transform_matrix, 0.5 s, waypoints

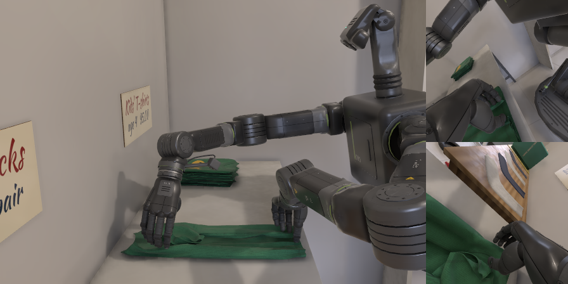R 609 119 45, 13 -12 -98, 12 99 -10, 32, tips 15 23 125, 21 70 126, 4 70 126, -13 70 121, -27 72 109. L 297 79 31, -1 -14 -99, 6 99 -14, 28, tips 15 -25 124, 21 -68 125, 4 -68 125, -13 -69 122, -27 -71 110. Base. Camera 487 998 459, 1 -98 -21, -100 0 -3
right matrix: -0.984 0.120 0.128 0.609 0.106 0.988 -0.116 0.119 -0.140 -0.101 -0.985 0.045; gripper: 0.032; thumb: 0.015 0.023 0.125; index: 0.021 0.070 0.126; middle: 0.004 0.070 0.126; ring: -0.013 0.070 0.121; little: -0.027 0.072 0.109
left matrix: -0.998 0.060 -0.013 0.297 0.061 0.988 -0.139 0.079 0.005 -0.139 -0.990 0.031; gripper: 0.028; thumb: 0.015 -0.025 0.124; index: 0.021 -0.068 0.125; middle: 0.004 -0.068 0.125; ring: -0.013 -0.069 0.122; little: -0.027 -0.071 0.110
base: 0.000 0.000 0.000

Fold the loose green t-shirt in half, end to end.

right matrix: -0.976 0.192 0.105 0.594 0.185 0.980 -0.071 0.107 -0.117 -0.050 -0.992 0.084; index: 0.021 0.071 0.126
left matrix: -1.000 0.017 -0.008 0.296 0.018 0.996 -0.093 0.086 0.006 -0.093 -0.996 0.059
